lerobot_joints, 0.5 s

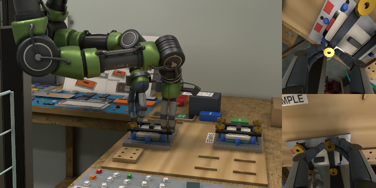R joints -29 3 95 36 -79 115, 428 42 60, 0 1 -100, 3 -100 -1, 16, tips 0 -18 144, 12 13 146, -12 17 146. L joints -13 -29 122 29 -66 130, 310 118 60, -1 1 -100, 54 -84 -1, 23, tips 0 21 145, 12 -17 146, -12 -20 147. Torso joints 731. Base. Camera 669 -1224 411, -25 95 -20, 97 26 3
{"right_j1.pos": -28.7, "right_j2.pos": 2.5, "right_j3.pos": 94.6, "right_j4.pos": 36.2, "right_j5.pos": -78.8, "right_j6.pos": 115.5, "right_grip.pos": 13, "right_thumb_x.pos": 0.0, "right_thumb_y.pos": -17.8, "right_thumb_z.pos": 143.7, "right_index_x.pos": 11.5, "right_index_y.pos": 12.9, "right_index_z.pos": 145.7, "right_middle_x.pos": -11.5, "right_middle_y.pos": 17.4, "right_middle_z.pos": 146.4, "left_j1.pos": -13.2, "left_j2.pos": -28.5, "left_j3.pos": 121.6, "left_j4.pos": 29.1, "left_j5.pos": -65.7, "left_j6.pos": 130.2, "left_grip.pos": 18, "left_thumb_x.pos": 0.0, "left_thumb_y.pos": 21.4, "left_thumb_z.pos": 144.7, "left_index_x.pos": 11.5, "left_index_y.pos": -17.0, "left_index_z.pos": 146.2, "left_middle_x.pos": -11.5, "left_middle_y.pos": -19.8, "left_middle_z.pos": 146.8, "t1.pos": 731.1, "forward.pos": 0.0, "left.pos": 0.0, "turn_left.pos": 0.0}

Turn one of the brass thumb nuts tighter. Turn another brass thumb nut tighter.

{"right_j1.pos": -28.7, "right_j2.pos": 2.6, "right_j3.pos": 94.5, "right_j4.pos": 36.4, "right_j5.pos": -78.8, "right_j6.pos": 115.5, "right_grip.pos": 1, "right_thumb_x.pos": 0.0, "right_thumb_y.pos": 1.6, "right_thumb_z.pos": 135.2, "right_index_x.pos": 11.5, "right_index_y.pos": -2.4, "right_index_z.pos": 139.4, "right_middle_x.pos": -11.5, "right_middle_y.pos": -3.0, "right_middle_z.pos": 137.9, "left_j1.pos": -21.2, "left_j2.pos": -31.0, "left_j3.pos": 122.9, "left_j4.pos": 8.7, "left_j5.pos": -52.5, "left_j6.pos": 166.2, "left_grip.pos": 0, "left_thumb_x.pos": 0.0, "left_thumb_y.pos": -1.7, "left_thumb_z.pos": 134.2, "left_index_x.pos": 11.5, "left_index_y.pos": 1.7, "left_index_z.pos": 138.6, "left_middle_x.pos": -11.5, "left_middle_y.pos": 0.5, "left_middle_z.pos": 138.7, "t1.pos": 731.2, "forward.pos": 0.0, "left.pos": 0.0, "turn_left.pos": 0.0}
